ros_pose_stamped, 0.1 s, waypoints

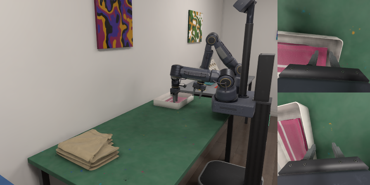R 381 -168 887, 24 -1 -97, -97 2 -24, 56. L 517 7 863, 0 -3 -100, 1 100 -3, 36. Base. Camera -241 1752 1416, 54 -81 -24, -84 -55 -2
right_pose: {position: {x: 0.3809, y: -0.1677, z: 0.8866}, orientation: {x: -0.696, y: 0.708, z: -0.087, w: 0.084}}
right_gripper: {position: 0.0557}
left_pose: {position: {x: 0.5172, y: 0.0071, z: 0.8627}, orientation: {x: -0.006, y: -1.000, z: 0.014, w: 0.001}}
left_gripper: {position: 0.0360}
base: {forward: 0.0000, left: 0.0000, turn_left: 0.000}

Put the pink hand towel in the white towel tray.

right_pose: {position: {x: 0.3805, y: -0.1670, z: 0.8869}, orientation: {x: -0.696, y: 0.708, z: -0.087, w: 0.084}}
left_pose: {position: {x: 0.5190, y: 0.0102, z: 0.8535}, orientation: {x: -0.006, y: -1.000, z: 0.030, w: 0.001}}
base: {forward: -0.0001, left: -0.0007, turn_left: 0.000}
